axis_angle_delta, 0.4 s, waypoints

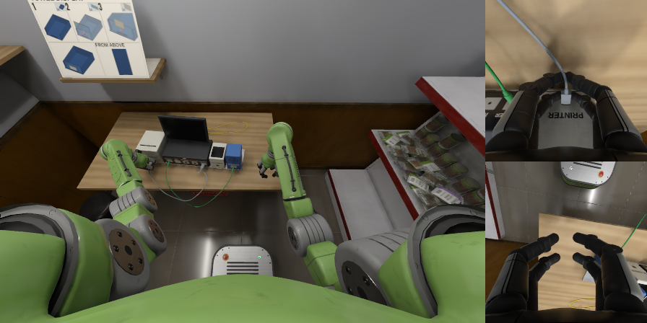R 463 -121 149, 0 0 -100, -18 98 0, 21, tips 18 -18 146, 18 19 147, -18 18 146, -18 -18 146. L 561 514 38, 29 -2 -96, 11 99 1, 0, tips 19 4 146, 18 -6 145, -18 -13 146, -18 14 146. Base. Camera 103 2 808, 53 0 -85, 0 -100 0

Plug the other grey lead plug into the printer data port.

right position: 0.0 0.0 0.0; gripper: 2.0; thumb: 0.0 0.0 0.0; index: 0.0 0.0 0.0; middle: 0.0 0.0 0.0; ring: 0.0 0.0 0.0
left position: -0.1 0.0 0.1; gripper: 0.0; thumb: 0.0 -2.7 -1.8; index: 0.0 3.7 -2.7; middle: 0.0 4.2 -2.8; ring: 0.0 -4.0 -2.5
base: 0.0 0.0 0.0
